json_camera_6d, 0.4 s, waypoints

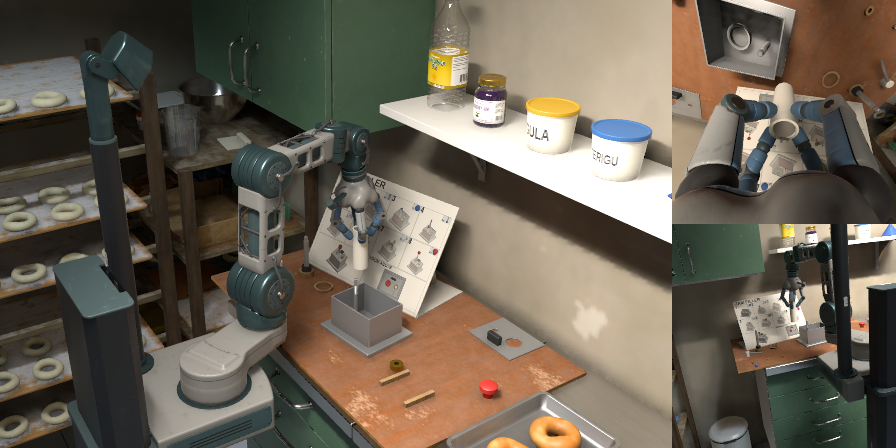R 60 19 1994, 10 83 54, -13 -53 84, 31, tips 0 -25 156, 25 0 157, 0 25 157, -25 0 156. Base. Camera 1117, 0 -90 -43
{"arm": {"position": [0.060, 0.019, 1.994], "rotation": [-0.986, 0.158, -0.058, -0.134, -0.531, 0.837], "gripper": 0.031, "thumb": [0.000, -0.025, 0.156], "index": [0.025, 0.000, 0.157], "middle": [0.000, 0.025, 0.157], "ring": [-0.025, 0.000, 0.156]}, "base": [0.000, 0.000, 0.000]}

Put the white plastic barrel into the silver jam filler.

{"arm": {"position": [0.098, 0.073, 1.919], "rotation": [-0.993, 0.080, 0.091, 0.036, -0.523, 0.851], "gripper": 0.016, "thumb": [0.000, -0.014, 0.152], "index": [0.007, 0.000, 0.148], "middle": [0.000, 0.008, 0.149], "ring": [-0.008, 0.000, 0.148]}, "base": [0.000, 0.000, 0.000]}
